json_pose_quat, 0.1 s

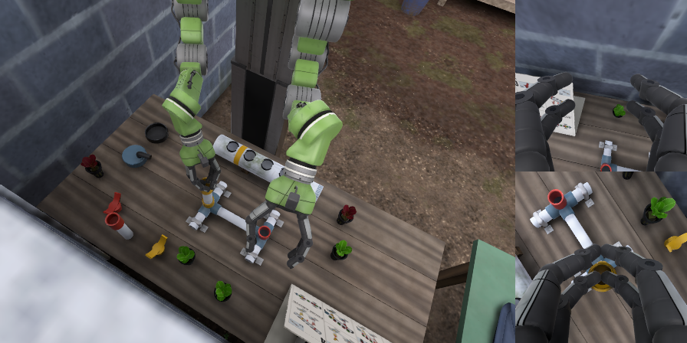R 455 85 1019, 25 39 -89, 84 -54 0, 0, tips 19 -6 147, 18 7 148, -18 7 147, -18 -8 147. L 604 348 1248, 78 12 -62, 15 -99 0, 66, tips 18 41 147, 18 -41 147, -18 -41 146, -18 41 147. Base. Camera 771 351 1825, -46 -17 -87, -47 88 8
{"right": {"position": [0.455, 0.085, 1.019], "rotation": [0.115, -0.853, -0.463, -0.210], "gripper": 0.000, "thumb": [0.019, -0.006, 0.147], "index": [0.018, 0.007, 0.148], "middle": [-0.018, 0.007, 0.147], "ring": [-0.018, -0.008, 0.147]}, "left": {"position": [0.604, 0.348, 1.248], "rotation": [0.033, -0.897, -0.068, -0.436], "gripper": 0.066, "thumb": [0.018, 0.041, 0.147], "index": [0.018, -0.041, 0.147], "middle": [-0.018, -0.041, 0.146], "ring": [-0.018, 0.041, 0.147]}, "base": [0.000, 0.000, 0.000]}

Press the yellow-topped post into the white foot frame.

{"right": {"position": [0.456, 0.085, 1.005], "rotation": [0.115, -0.853, -0.463, -0.212], "thumb": [0.019, -0.002, 0.145], "index": [0.018, -0.001, 0.145], "middle": [-0.018, 0.002, 0.145], "ring": [-0.018, -0.003, 0.145]}, "left": {"position": [0.604, 0.347, 1.248], "middle": [-0.018, -0.042, 0.147]}}
